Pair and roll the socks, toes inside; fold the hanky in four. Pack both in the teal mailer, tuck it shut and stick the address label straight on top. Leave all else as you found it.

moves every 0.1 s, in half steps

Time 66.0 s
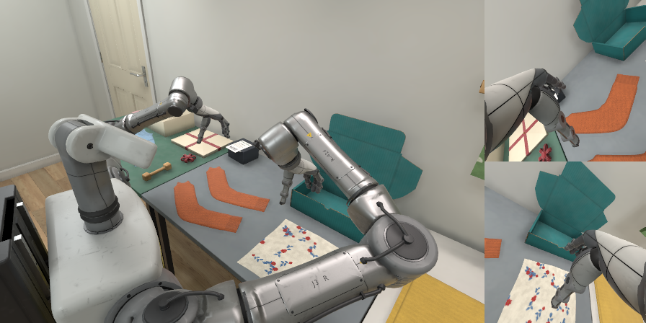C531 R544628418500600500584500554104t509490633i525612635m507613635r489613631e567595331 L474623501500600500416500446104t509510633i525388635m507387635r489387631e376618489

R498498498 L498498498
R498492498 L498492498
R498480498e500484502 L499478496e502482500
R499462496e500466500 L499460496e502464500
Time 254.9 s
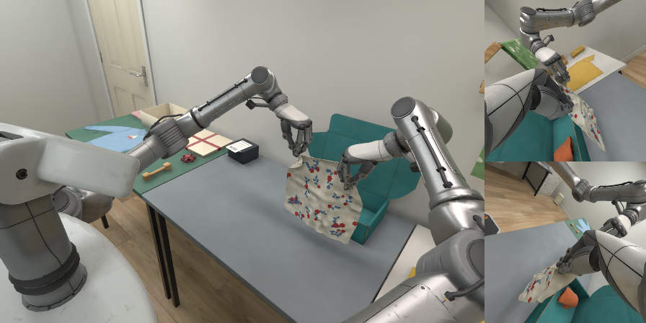C531 R577612406496598518408489537000t518547635i527555636m507555637r488555633e579582311 L544603437515598486427521565000t518454634i525447635m506449636r489448631e445593437

R539472499t505536482 L516520510505500503500t503473486
R513488499t505536482 Lt503473486m500505497
Rt505536482 Lt503473486i494521490
Rt505536482 L497496495t499500500i498503499m500493502r500496500
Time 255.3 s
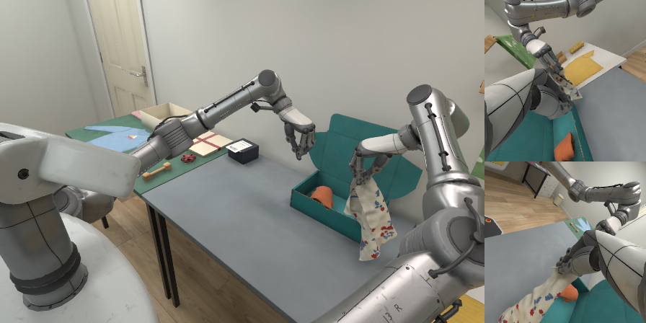C531 R584607406494599514408489538000t518547635i527554636m507555637r488547630e575578316 L547607440513598488426518565000t518450633i526445636m507454633r489448631e448593436

Rt505536483
Rt505536483
R497500497t505536483 L500500498t500494498i498508497m500496501
R495498497t505536482 L500498498t501490496i497511496m500498501
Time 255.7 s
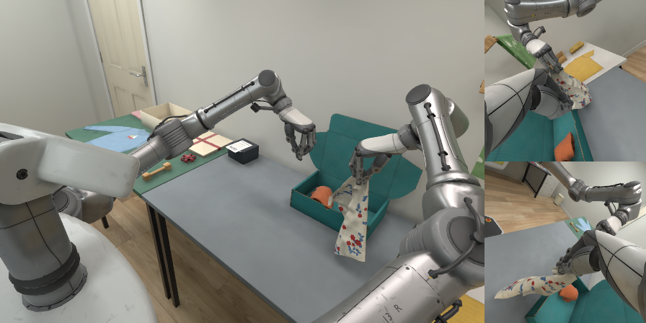C531 R584607406495599514408490539000t518547635i527554636m507555637r488547630e575578316 L548607440513598488426517565000t518451633i525443637m506451633r489445631e448593436

Rt505536482 Lt501488495i497512495m500498500
Rt505536482 L498498498t501487494m500499500
R497498497t505536482 Lt501486494i497513494
Rt505536483 Lt502480491i496517493m500501500
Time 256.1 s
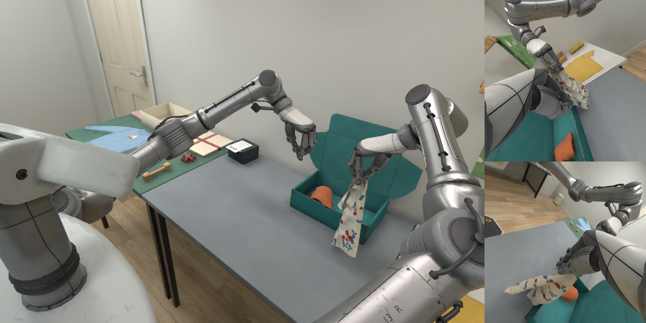C531 R584607406495599514408490539000t518547635i527554636m507555637r488547630e575578316 L548607440513598488426518565000t519449633i526442636m506451632r489444631e449593435

Rt505536483 Lt502478489i495519492m500502499
Rt505536483 Lt502480490i495518492
Rt505536482 Lt501487494i497516494m500499500
Rt505536482 Lt501485493i502518493m500499500
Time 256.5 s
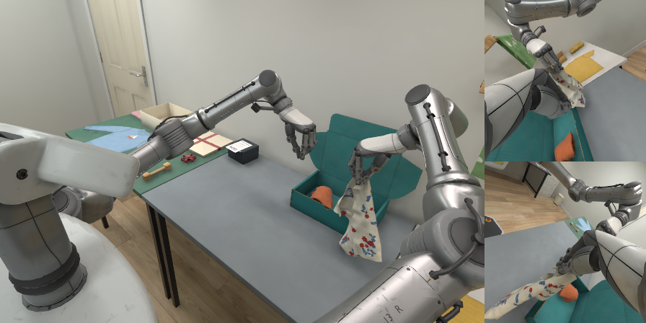C531 R584607406495599514408490539000t518547635i527554636m507555637r488547630e576578316 L548607440513598488426518565000t519449633i520440637m506452632r489444631e449593436

Rt505536482 Lt502481491i502520492m501500500
Rt505536482 Lt502481491i497519492m500501500
Rt505536483 Lt502481491
Rt505536483 Lt501486494i493513495m499500500
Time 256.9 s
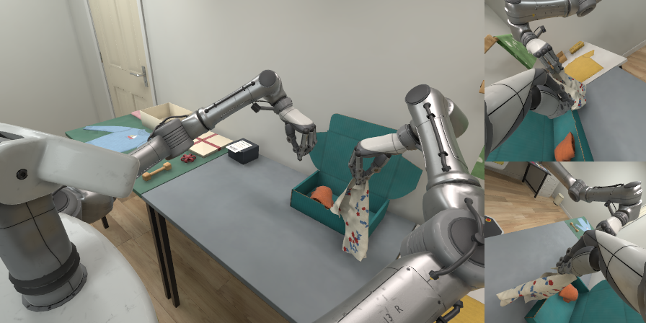C531 R584607406495599514408490539000t518547635i527554636m507555637r488547630e576578316 L548607440513598488426518565000t519447632i528443636m506451632r489444631e449593436

Rt505536483 Lt501486493i495515494
Rt505536482 Lt501486494
Rt505536482 Lt501486493
Rt505536482 Lt501484492i497518492m500501499
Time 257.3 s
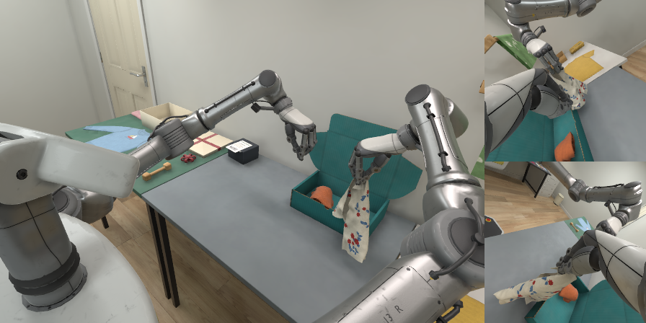C531 R584607406495599514408490539000t518547635i527554636m507555637r488547630e576578316 L548607440513598488426518565000t519448632i525441637m505451632r489444631e449593436

Rt505536482 Lt501484493m501500500
Rt505536483 Lt502481491i496519492m500501500
Rt505536483 Lt502480490i494519492m500502500
Rt505536482 Lt501486493i494515494m500501500
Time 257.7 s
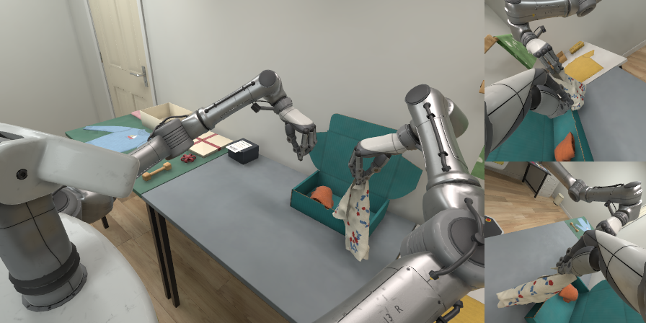C531 R584607406495599514408490539000t518547635i527554636m507555637r488547630e576578316 L548607440513598488426518565000t519447632i526441637m506451632r489444631e449593436

Rt505536482 Lt501488494i496516494m500499500
Rt505536482 Lt500490495i497515494
Rt505536482 Lt501486494i497517493m500499500
Rt505536483 Lt502481490i496520491m500502499
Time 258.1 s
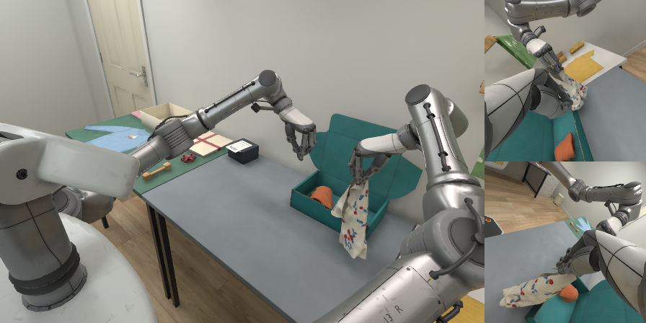C531 R584607406495599514408490539000t518547635i527554636m507555637r488547630e576578316 L548607440513598488426518565000t519448632i525441637m506451632r489444631e449593436

Rt505536483 Lt502478489i496521491
Rt505536483 Lt502481490i494519492
Rt505536482 Lt502481490
Rt505536482 Lt501482491
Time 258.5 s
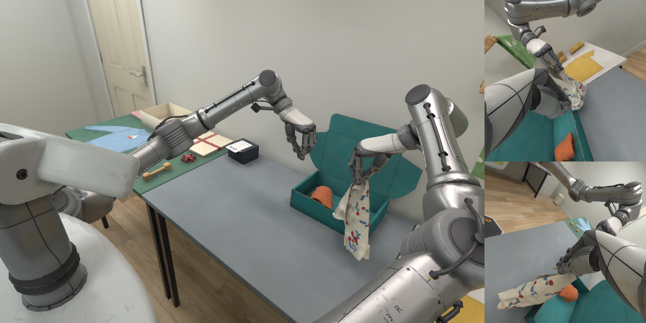C531 R584607406495599514408490539000t518547635i527554636m507555637r488547630e576578316 L548607440513598488426518565000t519447632i520439637m506452632r489444631e449593436

Rt505536482 Lt502479489i501523490
Rt505536482 Lt502479489
Rt505536483 Lt502480489
Rt505536483 L497498497t502479489
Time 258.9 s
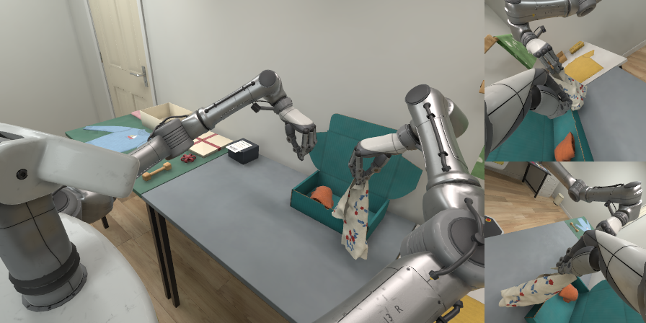C531 R584607406495599514408490539000t518547635i527554636m507555637r488547630e576578316 L548607440513598488426518565000t519447632i524440637m506452632r489444631e449593436

R477490501500502500500t505536482 L470502505498500498500t501486492i497518492m500498500r500498501
R452478505500506500500t505536482 L434508518497498497500t498504499i500501498m501488502r500491501
R432468509502508500500t505536482 L407512528497496495500t496520502i500490498m501477503r500489500
R428464510502508500500t505536482e503486488 L401514531495496495500t496525503i501487499m501479504r500484500e407526530
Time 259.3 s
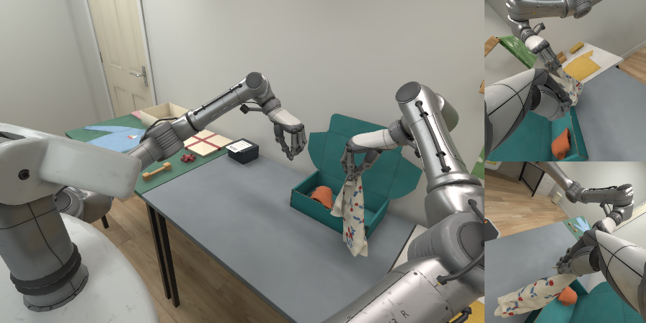C531 R576604407496599514410490542000t518547635i527554636m507555637r488547630e577578313 L537609443515598488426520564000t519450630i524438636m506443633r488437632e437597440

R430466509502508500500t505536483 L403514531495496495500i500489500m500487502
R432468509502508500500t505536483 L405516529495496497500i500494500m500494500
R434470509502508500500t505536483 L410522526495498497500m500496500
R434468509502508500500t505536482 L414530527495498497500
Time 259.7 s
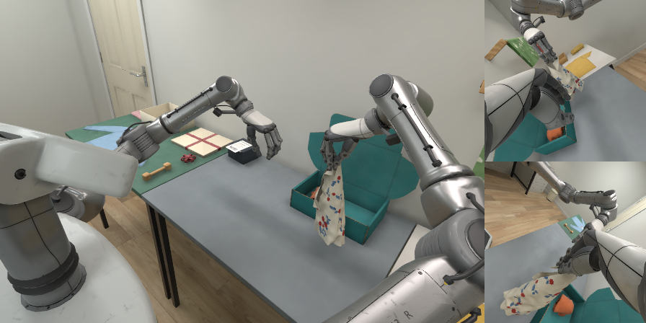C531 R562597410497599515412490547000t518547635i527555636m507555637r488547630e577574311 L518613449519597485425524561028t515472634i524427635m507428635r488426632e417603444

R435468508502508500500t505536482 L420542527492498492500
R433468507502508500500t505536482e491476504 L429554525489500487500
R432468509502508500500t505536482e488474508 L437568523485500484500
R434466509502508500500t505536483 L446576520484500482500
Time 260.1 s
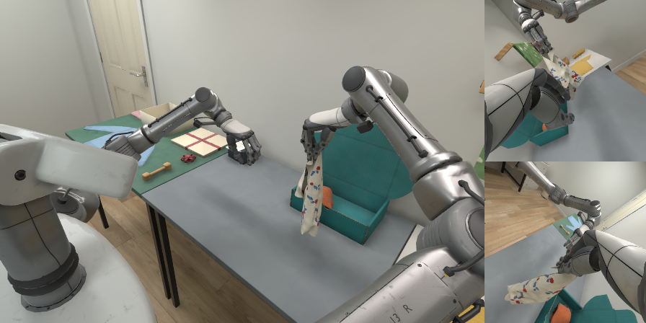C531 R549591412498599516415490552000t518548635i527555636m507555637r488547630e576569311 L504624454528594479427535558029t515472634i524427635m507426635r488426632e401613443

R436468510502508500500t505536483 L464558514489500487500
R437468508502508500500t505536483 L485528505
R454476502502506500500t505536482
R478488497t505536482 L501496494
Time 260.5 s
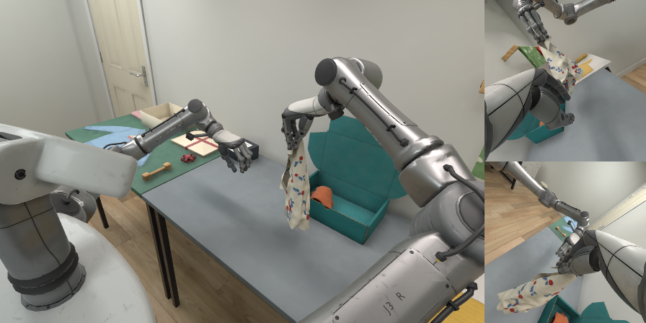C531 R536585415500599517418490556000t518548635i527555636m507555637r488547630e573565313 L499632457534590474429543556029t515472634i524427635m507426635r488426632e396619441

Rt505536482
Rt505536483
Rt505536483
Rt505536483
